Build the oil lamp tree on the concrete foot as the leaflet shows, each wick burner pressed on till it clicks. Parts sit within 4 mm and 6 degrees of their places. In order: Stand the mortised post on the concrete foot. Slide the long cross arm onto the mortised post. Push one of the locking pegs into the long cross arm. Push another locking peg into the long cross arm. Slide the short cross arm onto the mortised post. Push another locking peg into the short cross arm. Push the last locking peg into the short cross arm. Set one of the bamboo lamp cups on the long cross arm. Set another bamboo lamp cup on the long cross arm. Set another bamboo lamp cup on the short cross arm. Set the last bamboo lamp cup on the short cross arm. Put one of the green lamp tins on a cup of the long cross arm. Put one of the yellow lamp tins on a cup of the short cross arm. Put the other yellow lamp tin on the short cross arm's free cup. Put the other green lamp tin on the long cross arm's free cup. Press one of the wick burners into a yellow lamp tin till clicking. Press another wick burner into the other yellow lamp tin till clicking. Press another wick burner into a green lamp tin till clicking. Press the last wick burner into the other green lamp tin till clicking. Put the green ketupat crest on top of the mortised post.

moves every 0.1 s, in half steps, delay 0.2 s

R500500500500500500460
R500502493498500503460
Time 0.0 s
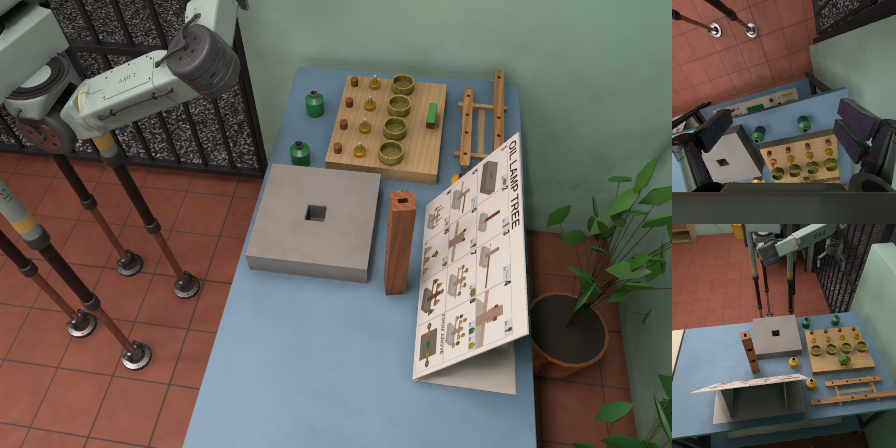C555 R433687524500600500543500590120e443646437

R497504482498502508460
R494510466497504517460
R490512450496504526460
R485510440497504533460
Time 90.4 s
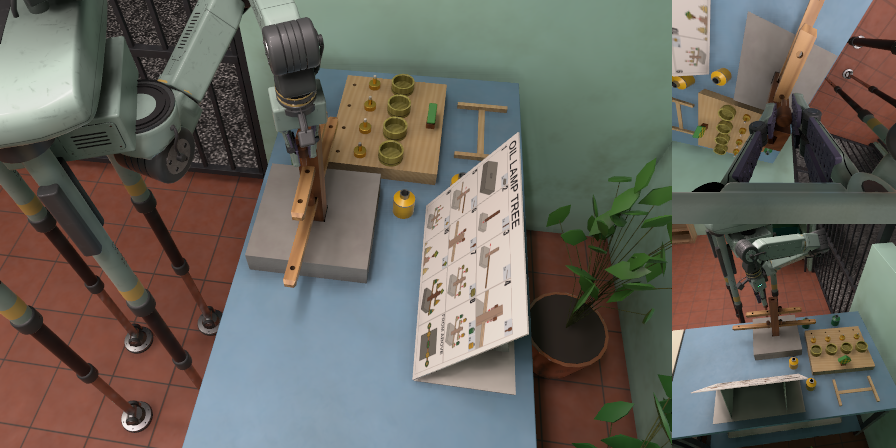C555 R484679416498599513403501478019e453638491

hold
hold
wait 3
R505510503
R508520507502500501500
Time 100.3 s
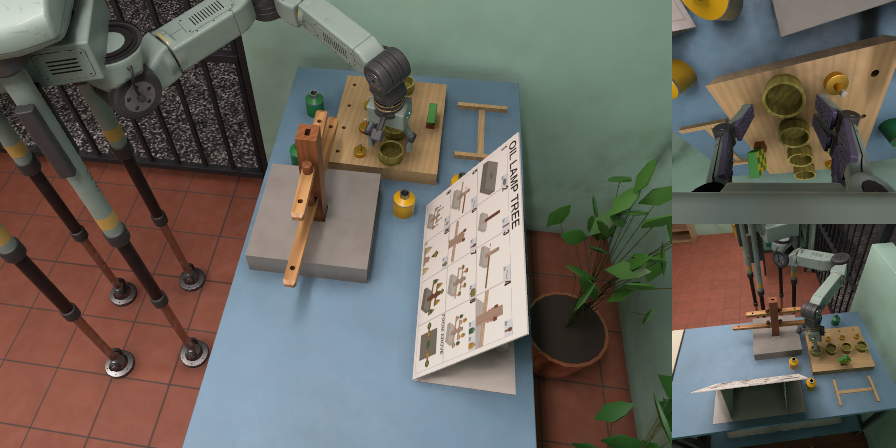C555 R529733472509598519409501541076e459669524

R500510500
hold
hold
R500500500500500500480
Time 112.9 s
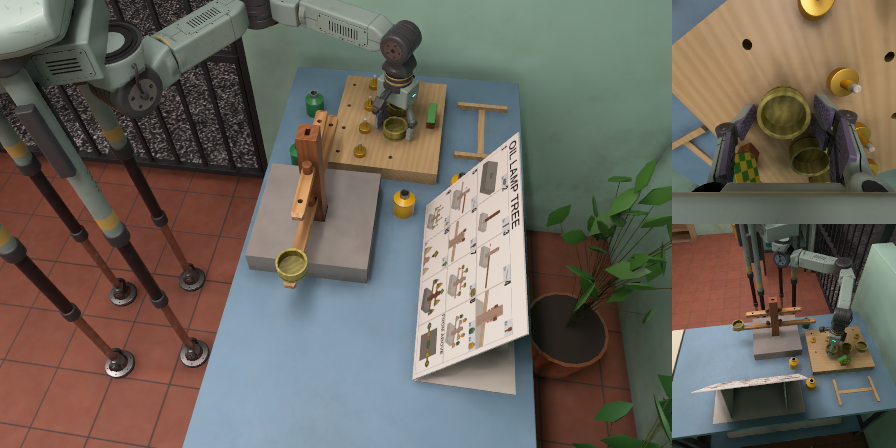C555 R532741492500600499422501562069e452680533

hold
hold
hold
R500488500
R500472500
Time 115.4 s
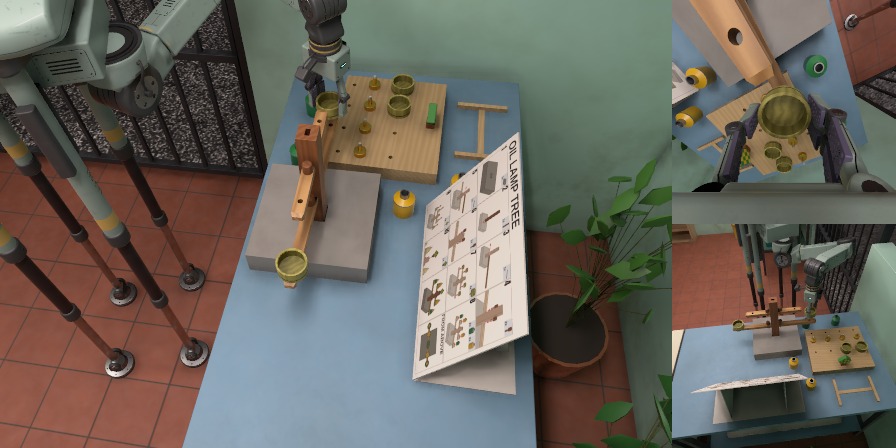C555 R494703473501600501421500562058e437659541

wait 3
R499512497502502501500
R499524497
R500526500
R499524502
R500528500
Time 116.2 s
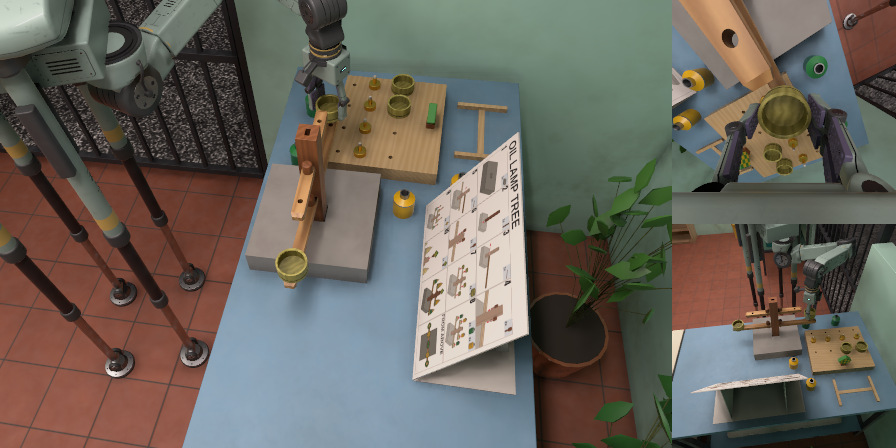C555 R494706473501600502422499563058e437660541

R500530500
R500526500
R500518500
R500510500
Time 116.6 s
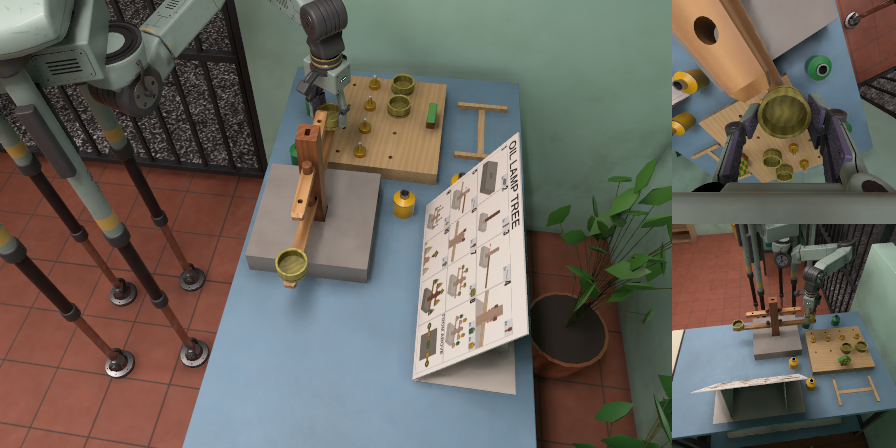C555 R494712473501600502422499562058e437663542

hold
hold
hold
hold
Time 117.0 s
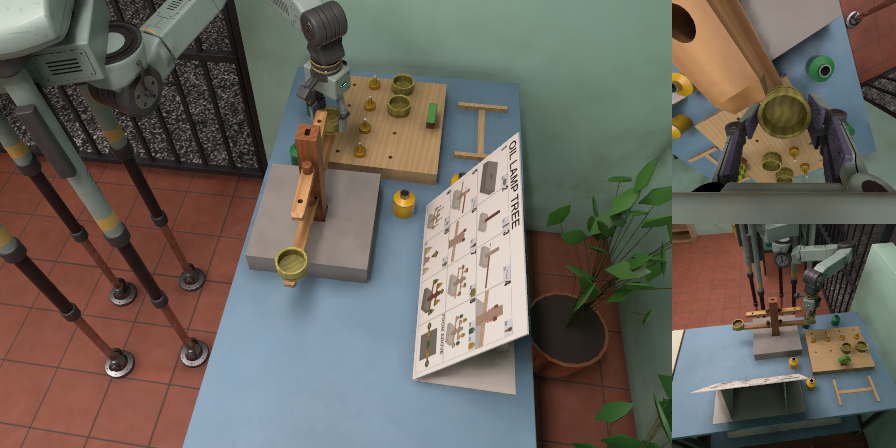C555 R494714473501600502422499562058e437664542

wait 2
R500486500
R500472500
R500462500
R500462500
R500468500
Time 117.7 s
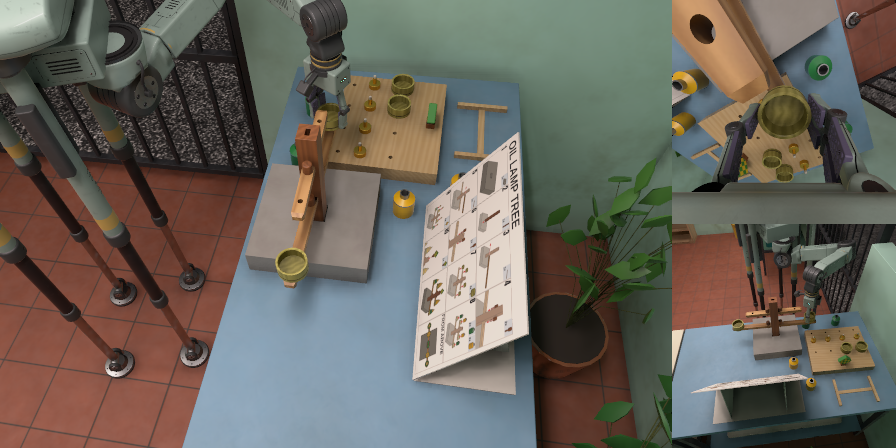C555 R494710473501600502422499562058e437663542

R500478500
R500488500
hold
hold
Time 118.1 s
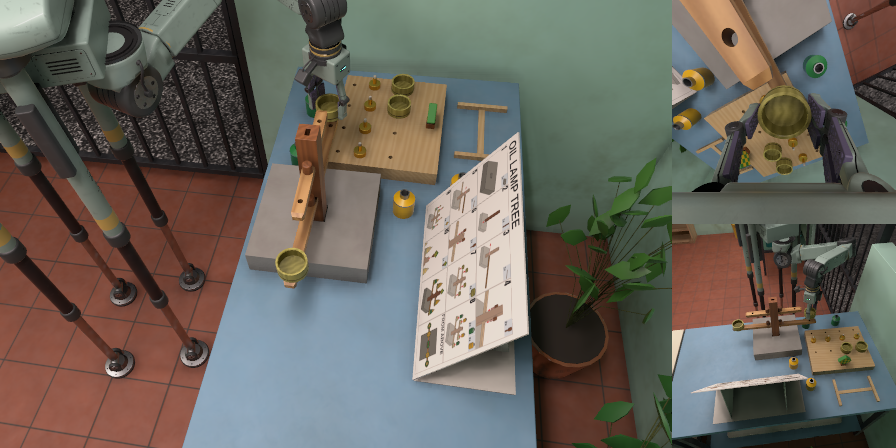C555 R494704473501600502422499562058e437660541

hold
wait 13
R500512500
R500522500497500501500
R499524502
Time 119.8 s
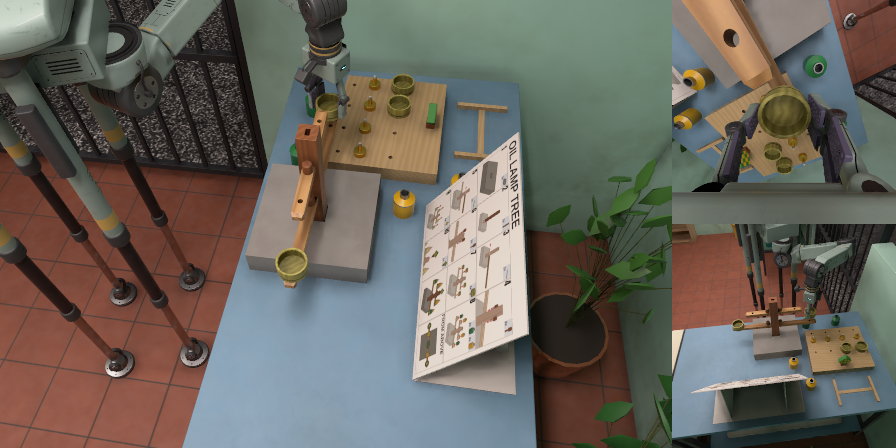C555 R494704473501600502422499562058e437659541

R501524503
R502528501
R500530500
R500526500
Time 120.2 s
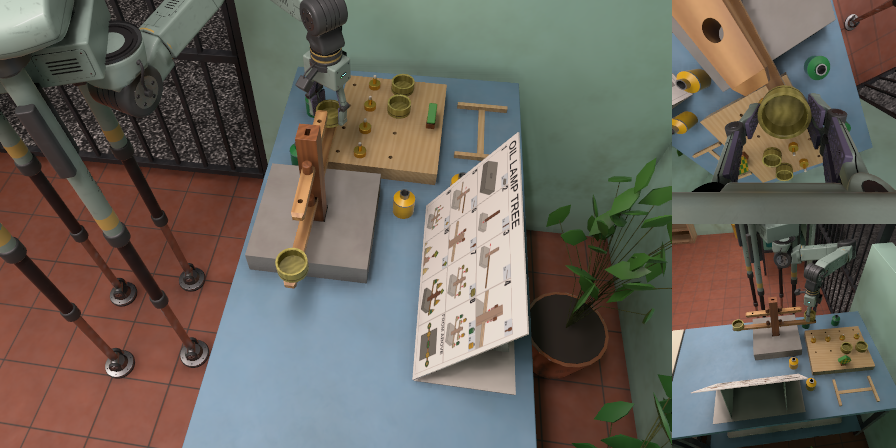C555 R494710473500600501422500562058e437662542

R500518500
R500510500
hold
hold
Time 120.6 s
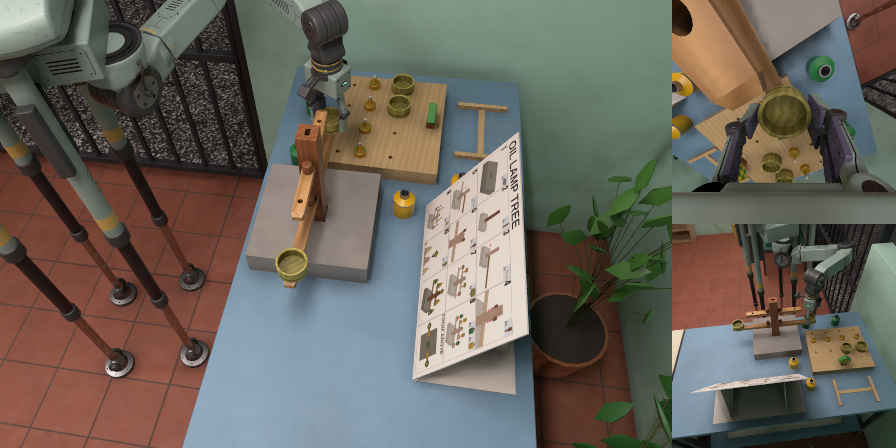C555 R494715473500600501422500562058e437665542

hold
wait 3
R500500500500500500514
hold
hold
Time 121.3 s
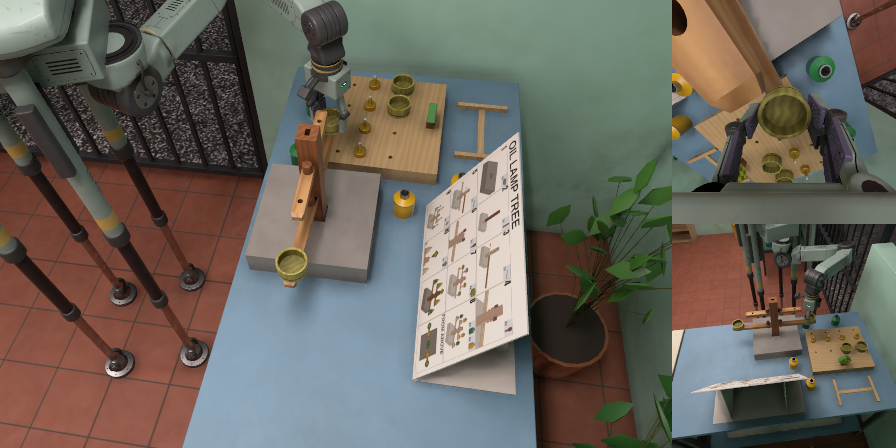C555 R494715473500600501422500562058e437665542

hold
hold
hold
hold
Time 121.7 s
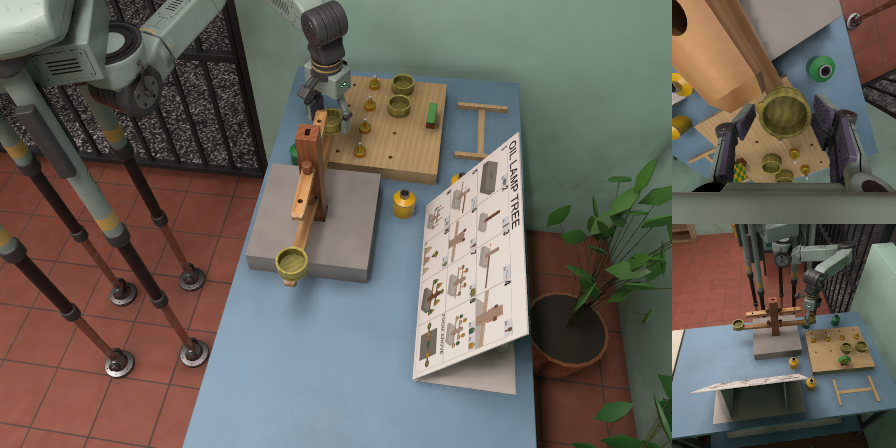C555 R494715473500600501422500562073e437665542

hold
hold
hold
hold
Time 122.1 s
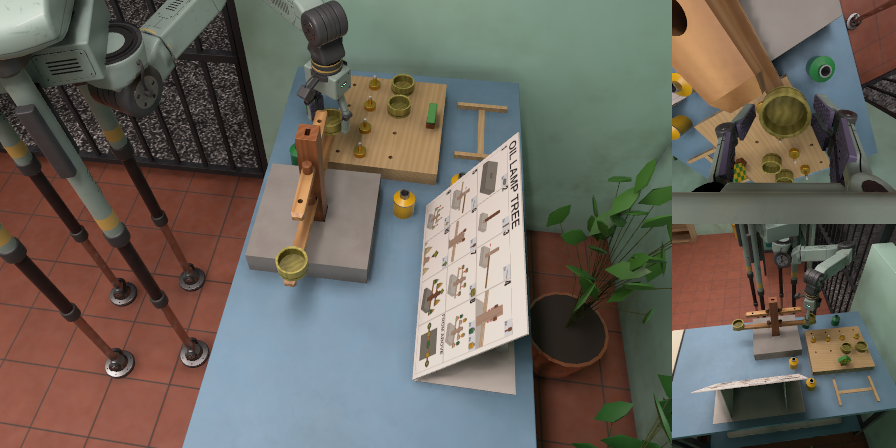C555 R494715473500600501422500562073e437665542

hold
hold
hold
hold
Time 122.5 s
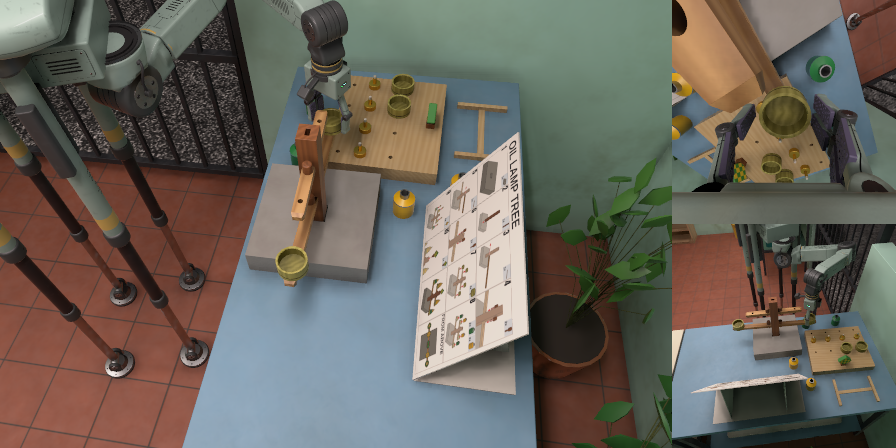C555 R494715473500600501422500562073e437665542

hold
hold
hold
hold
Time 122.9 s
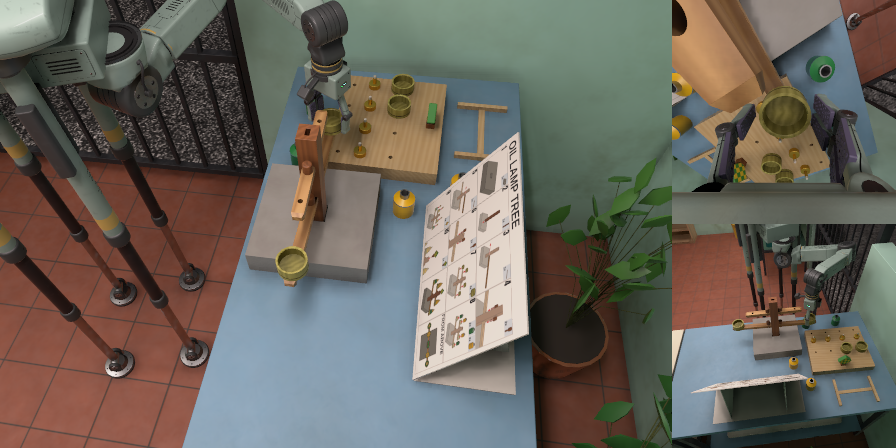C555 R494715473500600501422500562073e437665542

hold
hold
hold
hold
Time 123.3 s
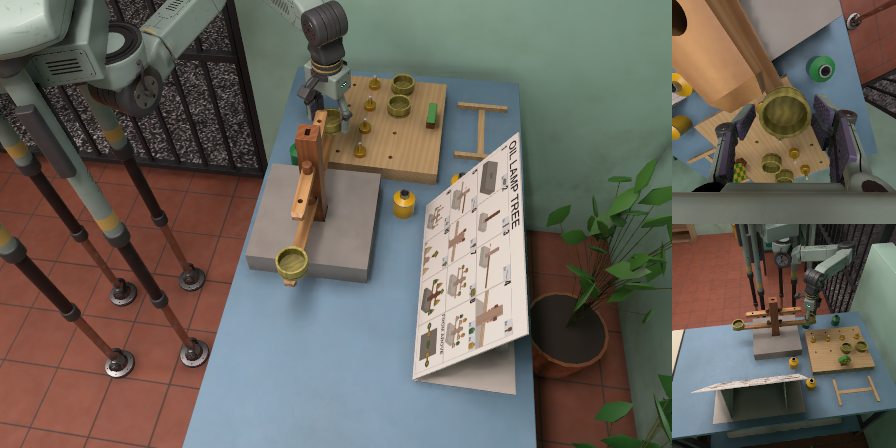C555 R494715473500600501422500562073e437665542

hold
hold
R500484500
R500470500
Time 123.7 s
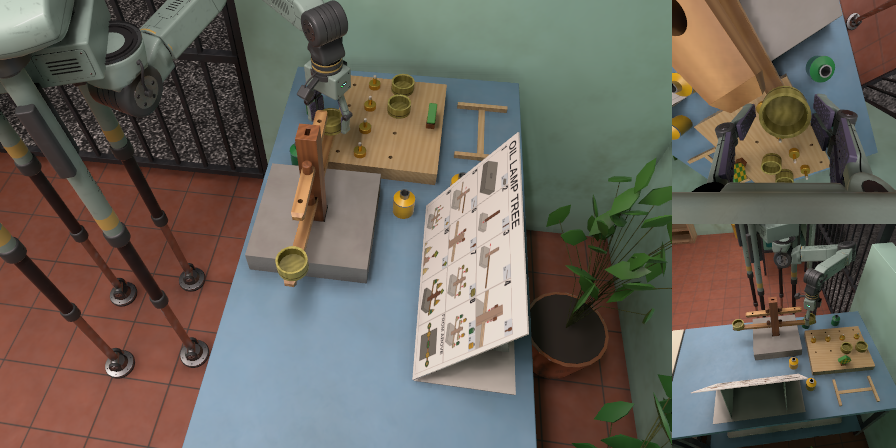C555 R494715473500600501422500562073e437665542

R503458502
R513454510500500500504
R535468530
R554488551
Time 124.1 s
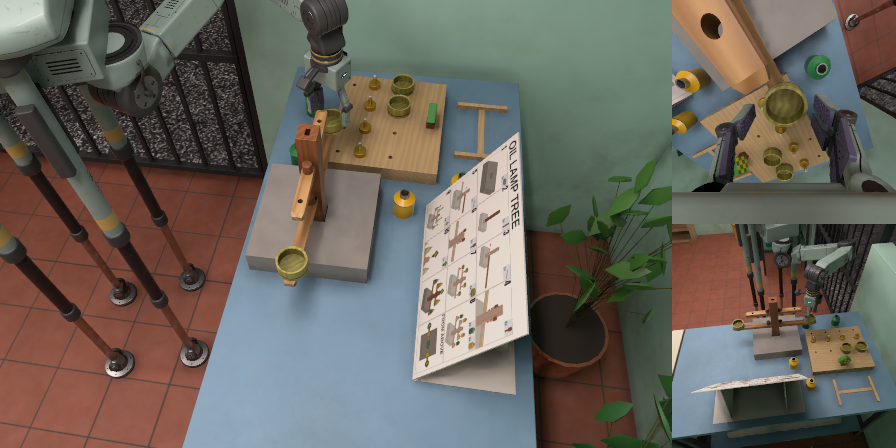C555 R494708474501600501422500562073e437662542

R567508563499500502500
R576520568e506490494
R577528569e508486491
R579530570
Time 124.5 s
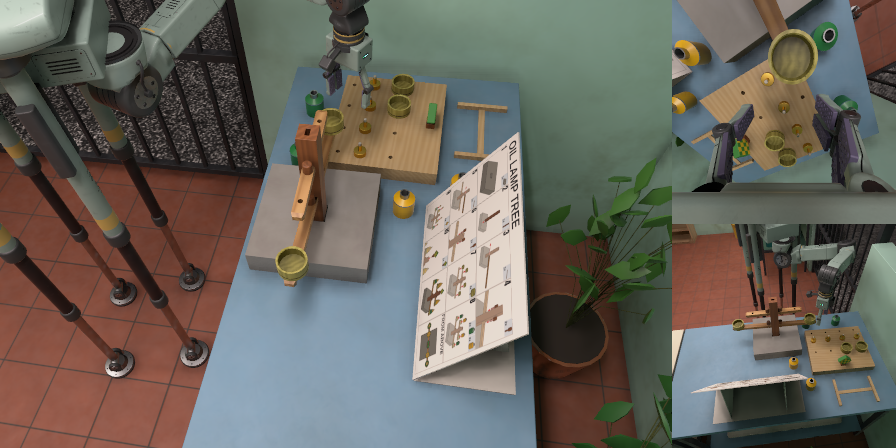C555 R507706485499600500422500562077e438662541

R577536569
R574538567
R572546566
R566552558
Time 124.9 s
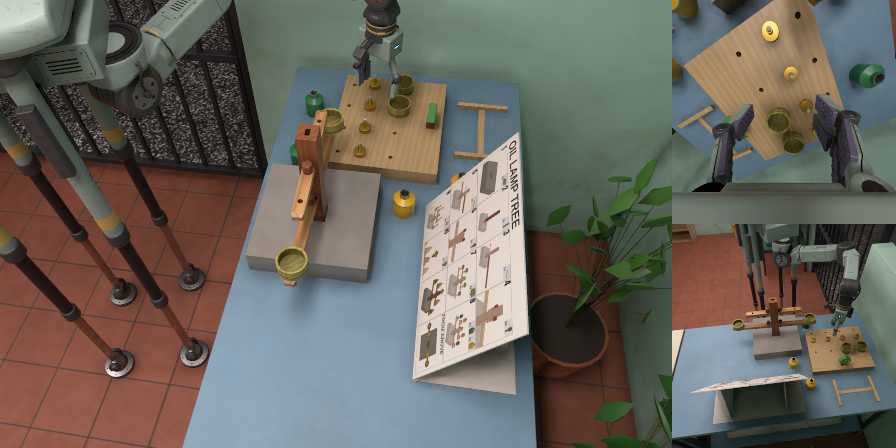C555 R523713500499600500422499562077e442663539

R547554542
R526548523
R513538510
R505526503
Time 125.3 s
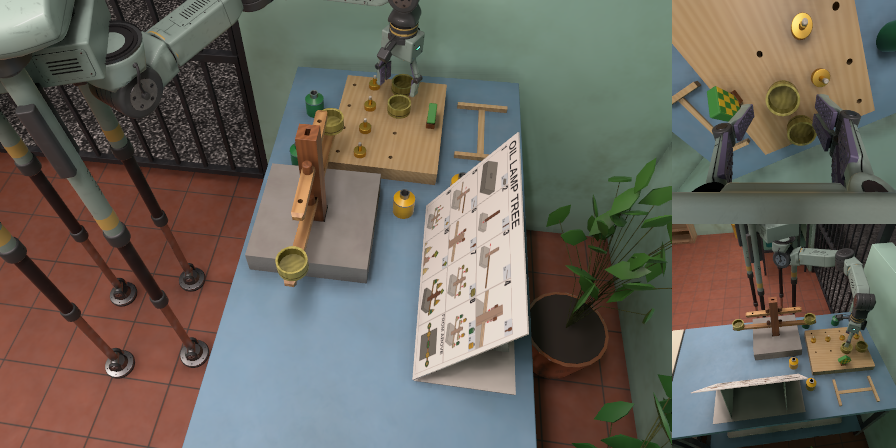C555 R535723511499600500422499562077e448669535

hold
hold
hold
R501500498
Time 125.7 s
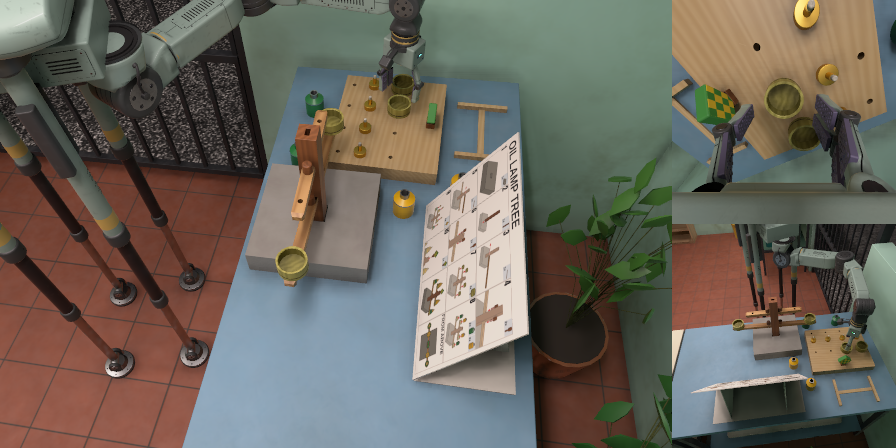C555 R536729512500600500422500562077e449672535

hold
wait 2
R500516500
R500532500497500501500
R500546500
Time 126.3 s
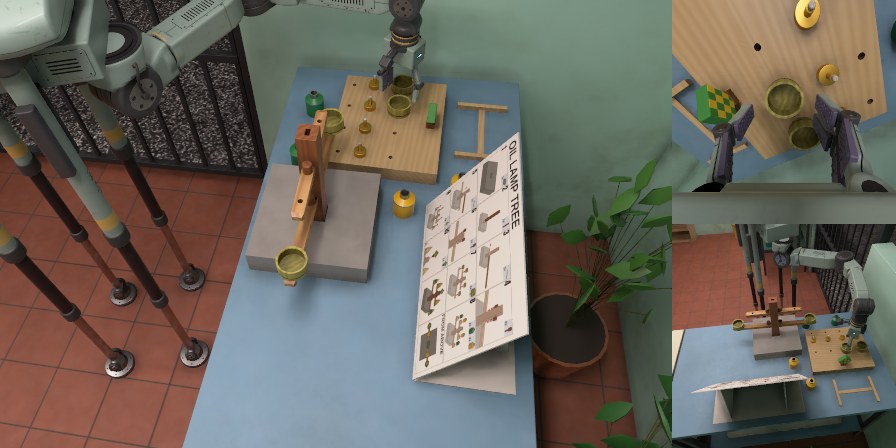C555 R536729512500600501422500562077e449672535

R500550500
R498542499
R498526499
R500512500
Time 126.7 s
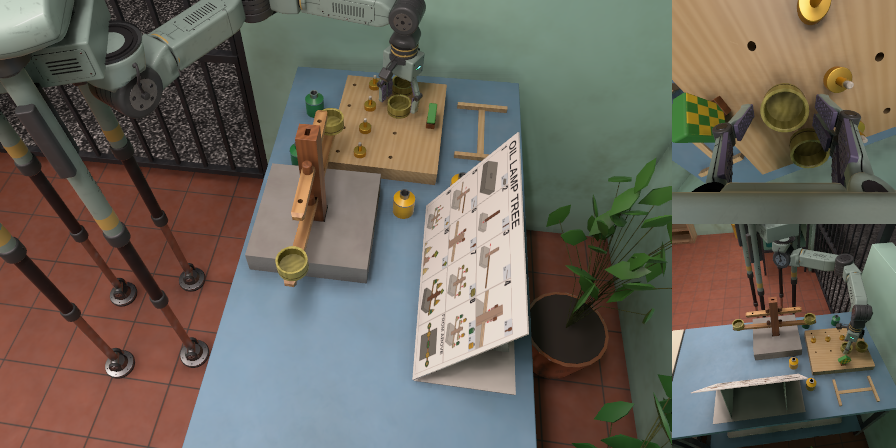C555 R536739512500600499422500562077e449677535

hold
hold
R500500500501500498480
hold
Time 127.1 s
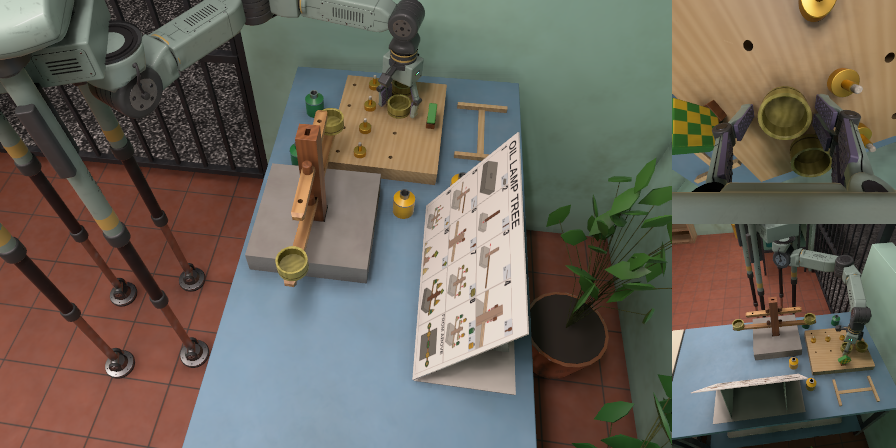C555 R536741512500600499422500562077e449679535

R500498500500500500500
hold
R500500500
hold
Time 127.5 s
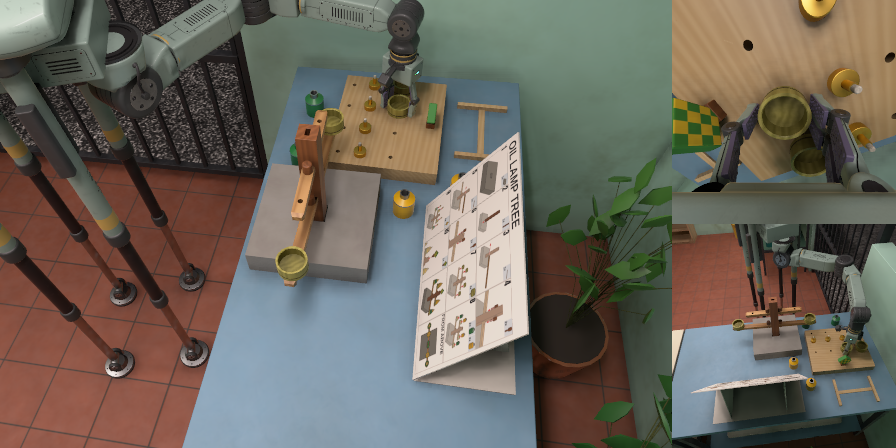C555 R536741512500600500422500562059e449678536

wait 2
R500486500
R500470500
R498452499
R497438493
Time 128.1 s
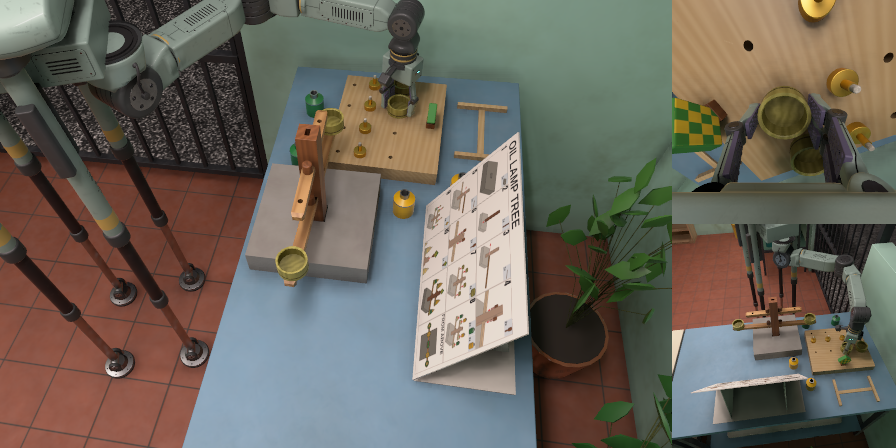C555 R536740512500600500422500562059e449678536

R494424478
R488414458
R483414439
R480422428
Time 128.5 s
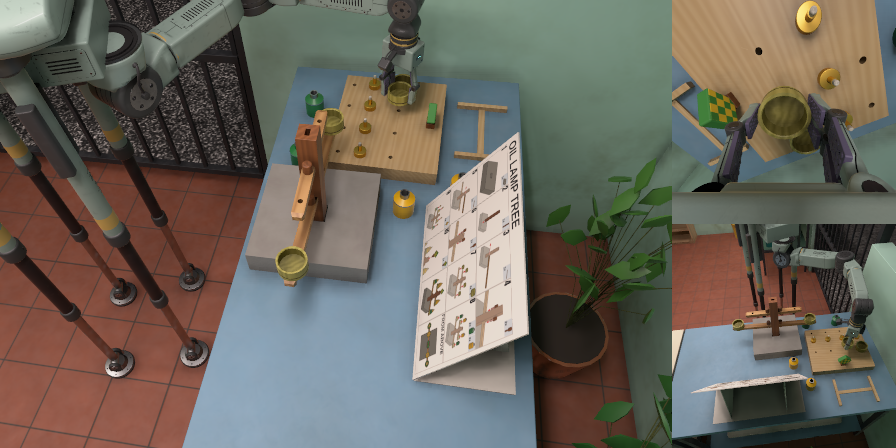C555 R536727510500600500422500562059e449671535

R478430419
R477434414
R473440412
R473444412
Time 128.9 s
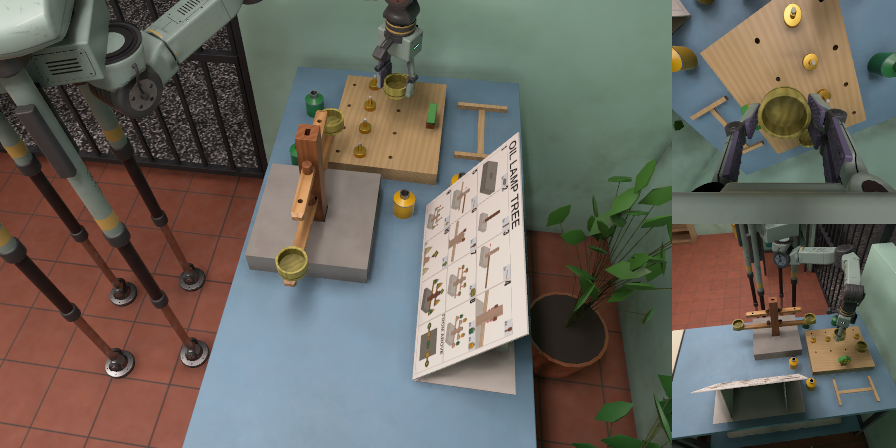C555 R532711497500600500422501562058e450662532

R474444407
R474446410
R474446410
R474448410
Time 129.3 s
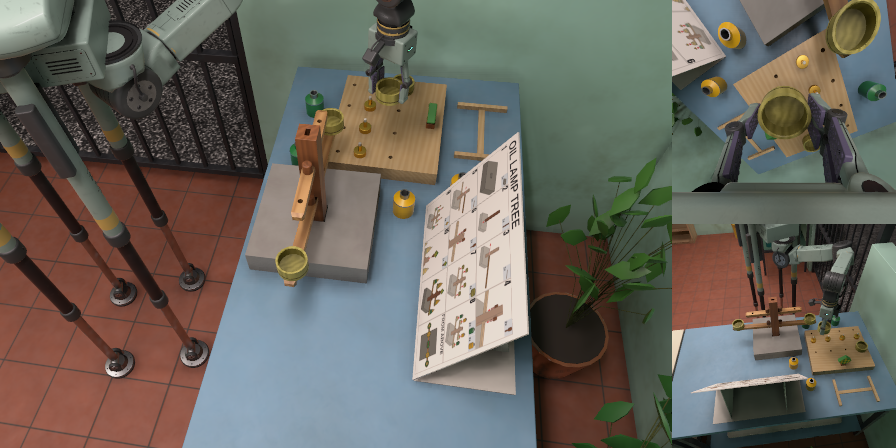C555 R526697475500600500422500562058e453654525

R472450411
R466450408
R465452410
R462452407
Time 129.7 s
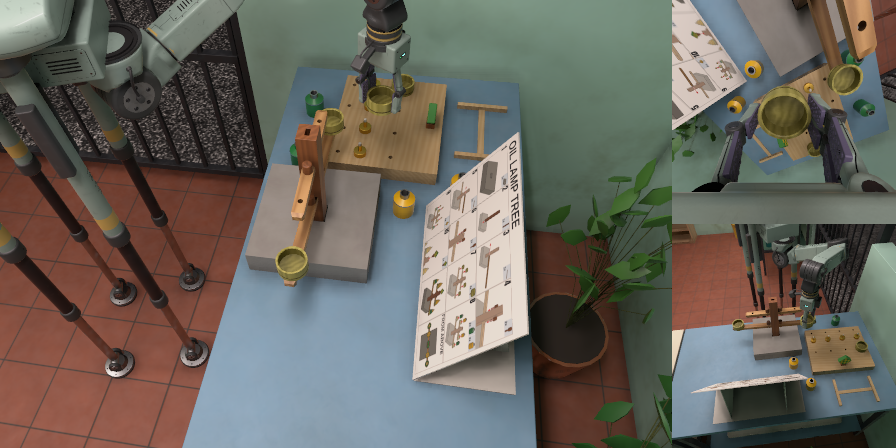C555 R520685455500600500422500562058e457647516

R458458410
R456464411
R448468411
R441474416
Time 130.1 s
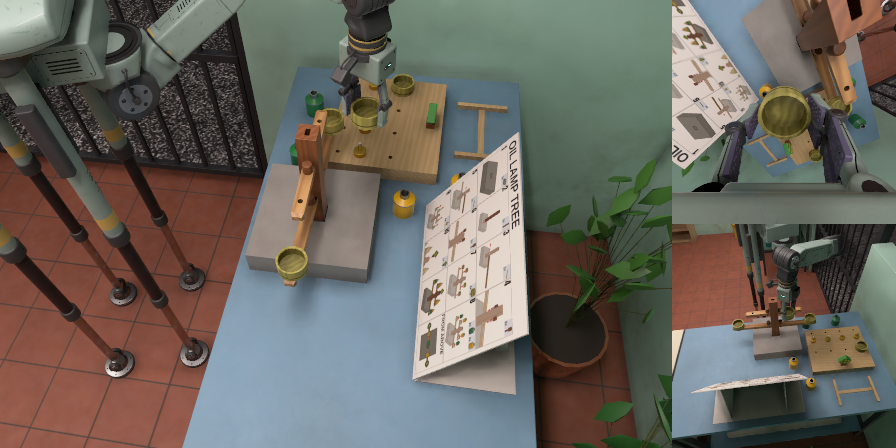C555 R512675435500600500422500562058e460640505

R430486419498500499500e516502461
R422500423e519510467
R423514433
R425526439e515510471
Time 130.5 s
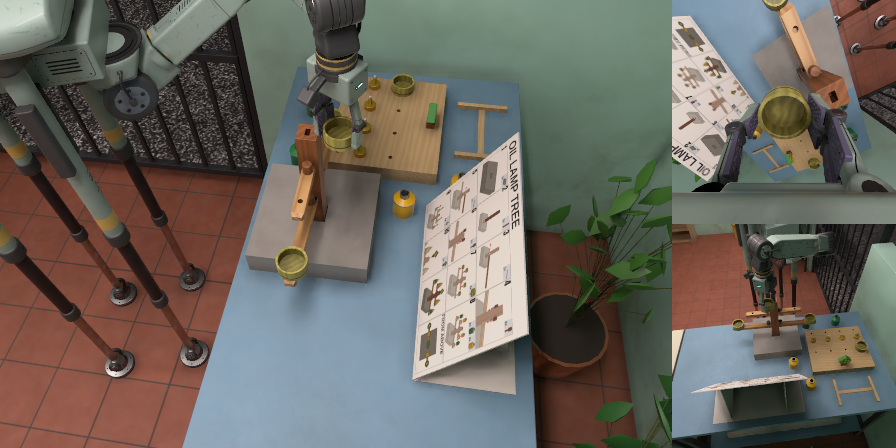C555 R498669416501600500422501562058e463637494

R443536455e525532478
R469542474e521532489
R486536489e512522500
R495524497
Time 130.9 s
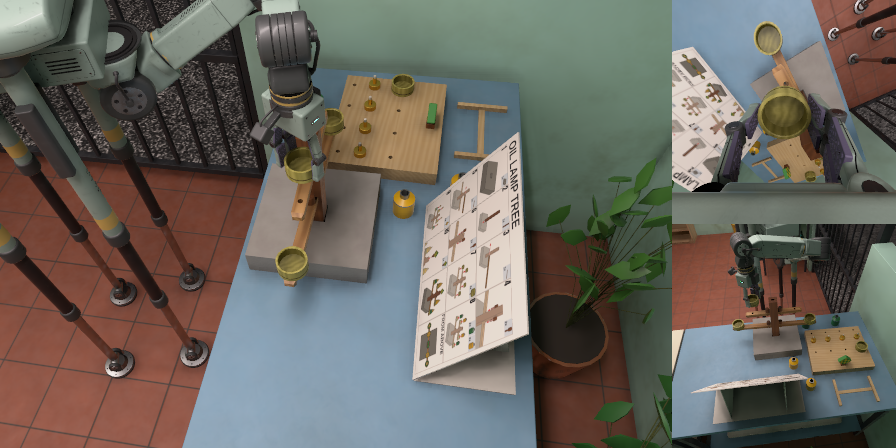C555 R484673404501600500422501562059e467640488

R500512500
hold
hold
hold
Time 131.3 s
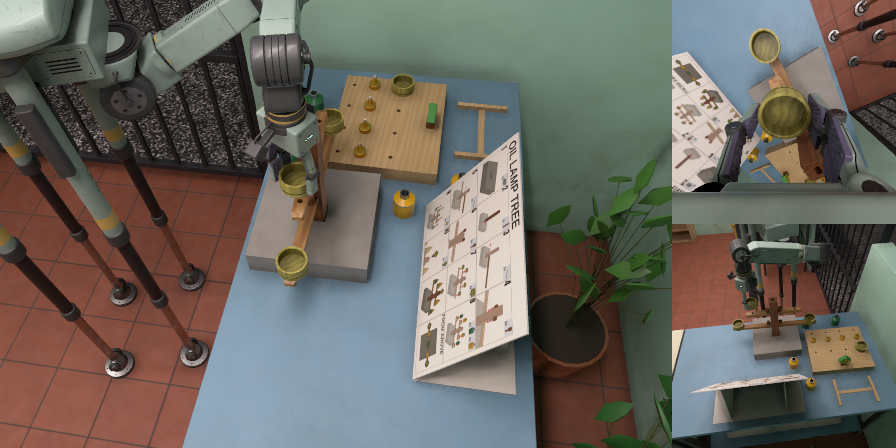C555 R481680401501600499422501562058e468643488

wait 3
R500512500
R500524500
R500528500502500501500
R500526500
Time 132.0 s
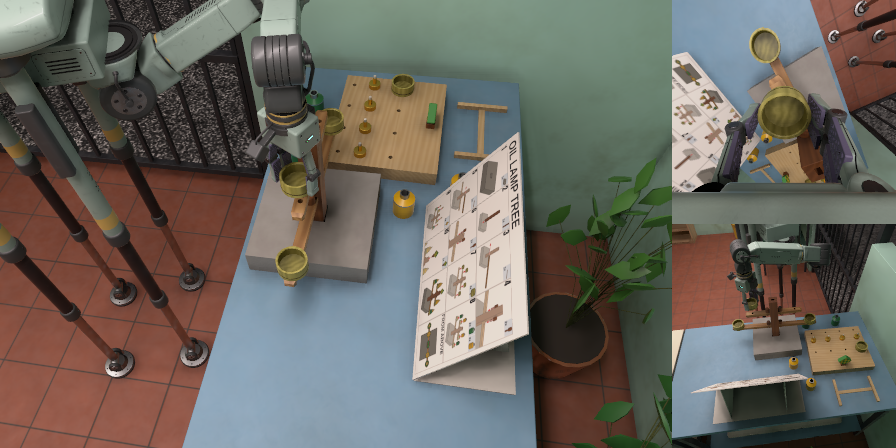C555 R481681401501600499422501562058e469643488

R501528498
R500530500
R500526500
R500520500
